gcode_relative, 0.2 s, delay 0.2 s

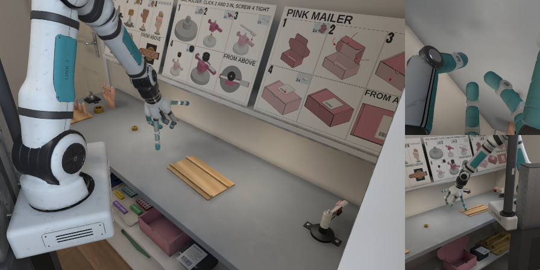R 390 407 111, 32 31 -89, -68 74 2, 32, tips 0 -23 147, 112 -36 130, 14 19 147, -14 19 146, -112 -36 130. Base. Camera 203 -615 654, 27 82 -50, 95 -31 1

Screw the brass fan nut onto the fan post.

G91 G1 X-26.8 Y47.4 Z-12.1 A-5.5 B3.2 C8.3 S37.8
